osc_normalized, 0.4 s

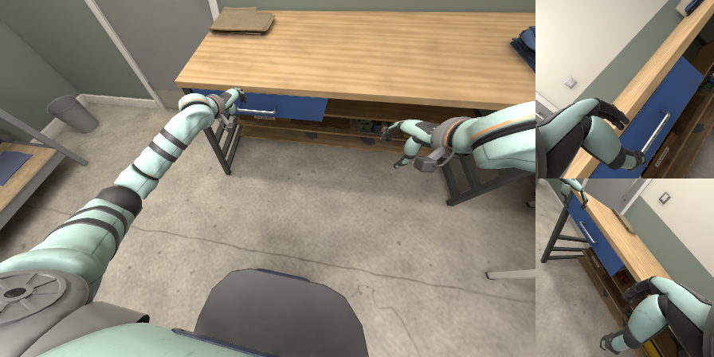R 516 -203 878, 8 3 -100, 95 29 9, 60, tips 13 3 105, 18 76 105, 3 76 105. L 690 231 811, 46 -10 -88, -86 23 -47, 46, tips 12 -10 104, 18 -69 105, 4 -68 105. Base. Head 12 46. Camera 206 16 1231, 47 14 -87, 19 -98 -5

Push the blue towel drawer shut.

[0.000, 0.002, 0.000, 0.000, 0.000, 0.000, -0.70, 0.000, -0.028, 0.000, 0.000, 0.019, 0.000, 0.000, 0.024, 0.000, -0.294, 0.063, 0.118, 0.023, 0.094, -0.144, -0.40, 0.003, 0.020, 0.002, 0.000, -0.022, 0.000, 0.000, -0.022, 0.001, 0.000, 0.000, 0.000, 0.000, 0.000]
